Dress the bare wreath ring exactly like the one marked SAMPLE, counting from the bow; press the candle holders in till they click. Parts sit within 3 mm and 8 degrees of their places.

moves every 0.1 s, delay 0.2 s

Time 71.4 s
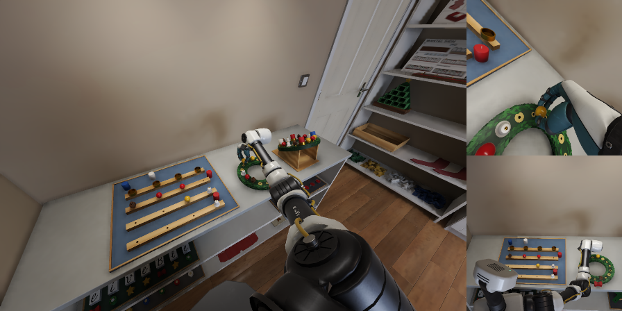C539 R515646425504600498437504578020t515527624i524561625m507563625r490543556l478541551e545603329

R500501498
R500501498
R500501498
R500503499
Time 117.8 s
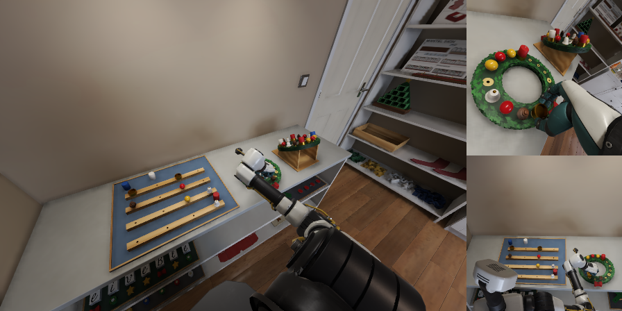C539 R536647390500600500572500570029t515523624i524567626m507567625r489543556l478542551e565617307

R499502499
R499501499
R499501499
R500501499
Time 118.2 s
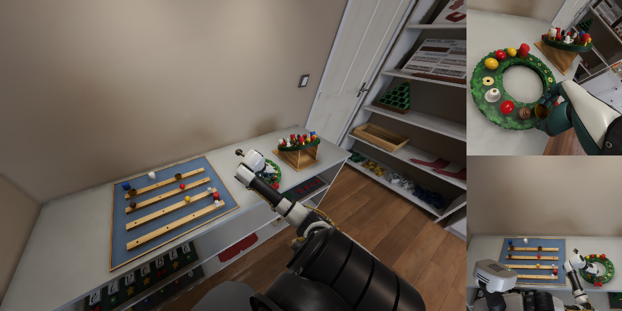C539 R536649390500600500572500570029t515523624i524567626m507567625r489543556l478542551e564617307

R499501499
R499501499
hold
hold
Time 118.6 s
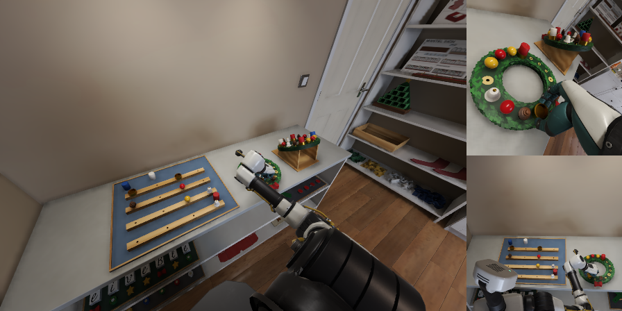C539 R536650390500600500572500570029t515523624i524567626m507567625r489543556l478542551e564618307

Rt502522494i498488496m499491497
R499502499t503534488i497481494m499485494
R499504499t504540483i497478492m499482492
R499505499t505541482i497477492m499481492
R499506499m499480492
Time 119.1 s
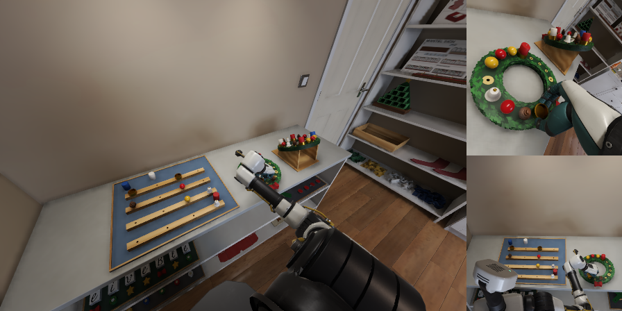C539 R536650390500600501572500570028t515524624i524567625m506567625r489543556l478542551e564618306

R500507499
R500507499
R500509499
R499511499
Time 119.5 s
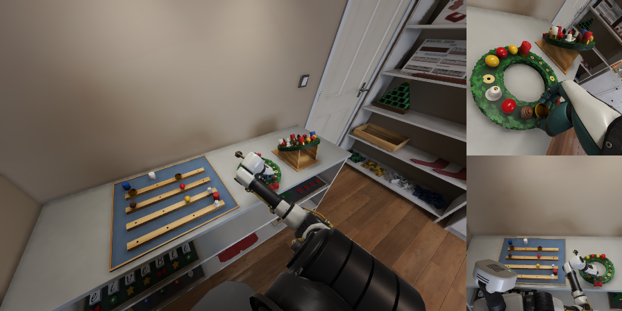C539 R536652390500600501572500570027t515525624i525567626m505567625r489543556l478542551e563619306

R499511499
hold
R499507500
R499503499
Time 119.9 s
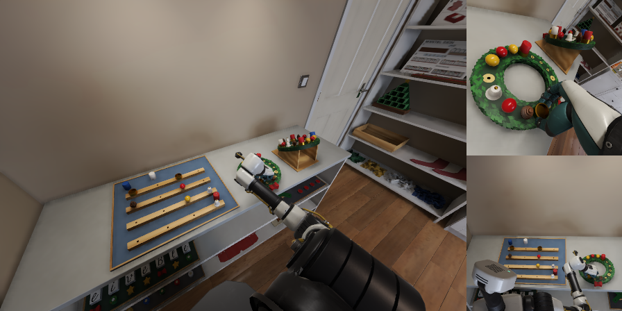C538 R537653391500600501572499570027t515525624i525567625m505567625r489543556l478542551e563620306

R499501499
R499499500
hold
hold
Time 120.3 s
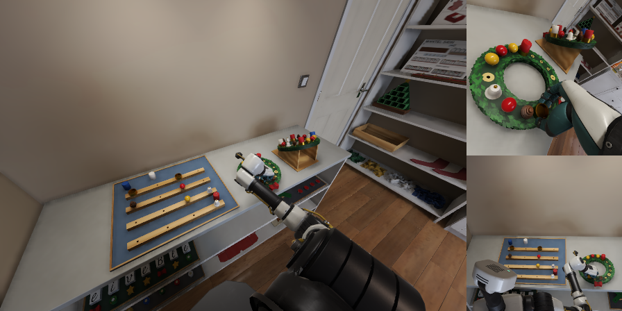C539 R537653390500600501572500570027t514525624i525566625m505567625r489543556l478542551e563619306

Rt506539484i496479493m500481492
R499499499t502520495i498490498m500490497
R499498499t500499500i501500500m500499500
Rt500497500i501502500m500502500
R499498500t500496499i500504499m500504499
R499497499t501490499i500511499m500511499r500499502l500499501
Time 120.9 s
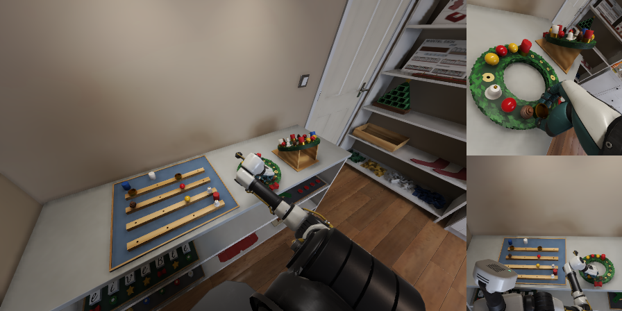C539 R537653390500600500572500570029t514523624i524567626m505568626r489543556l478542551e563619306

R499495499t501480500i499522500m500524500r501497504l501497503
R499491499t501484500i499518500m501518500r500498506l501498505
R499485500t500491501i499510500m501509500r500499504l500499503
R497475500500499500500l500500502
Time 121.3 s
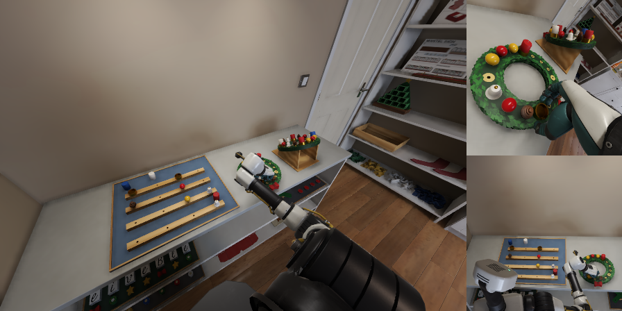C539 R536652390500600500572500570053t514512624i525580626m505581625r490541558l478540552e563619306

R492468500500497500500t500501500r500500502l500500502
R476468501500493500500
R460475502500488500500i500499500r500500502l501500502
R447486503500484500500r500500502l501500502
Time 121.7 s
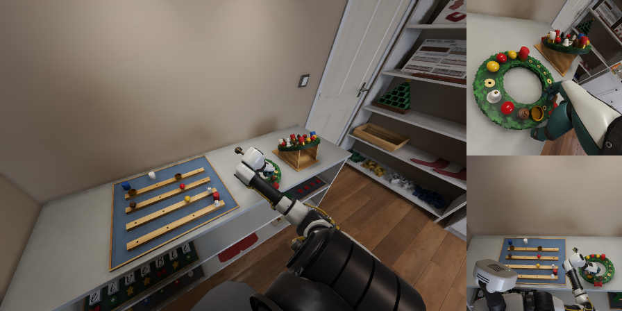C539 R535644390500600500571500571072t514503624i524590626m506590625r490540563l478539556e564616308

R443494503500482499500r500500502
R441498504500481500500
R442499504500481500500l500500501
R443499503500481500500
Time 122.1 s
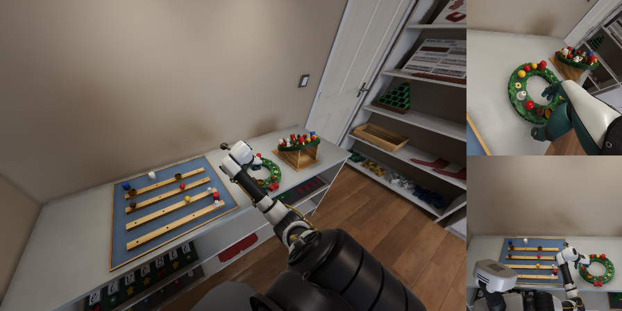C539 R517638391500600500555500583070t515504624i524589626m506590625r490540565l479539559e545623309

R443499503501482500500
R443498503501482500500
R443498503500482500500
R443498503500482501500
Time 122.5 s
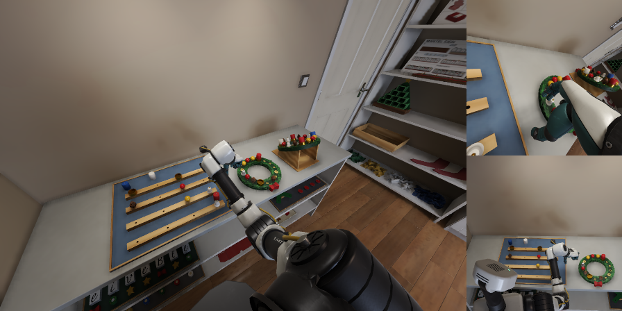C539 R494638393500600500532500595070t515504624i524589626m506590625r490540566l479539560e523625308

R443498503501482501500
R444498503501482501500
R443498503500481501500
R443498503500481500500
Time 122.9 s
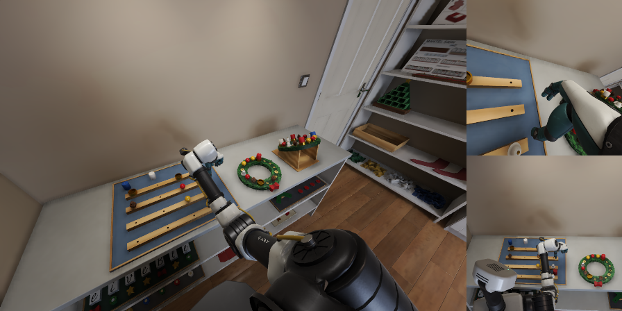C539 R472638394500600500508500600070t515504624i524589626m506590625r490540566l479539560e507622306

R443499503501482500500
R445499503501483501500
R448500502500483501500
R456503502500485501500
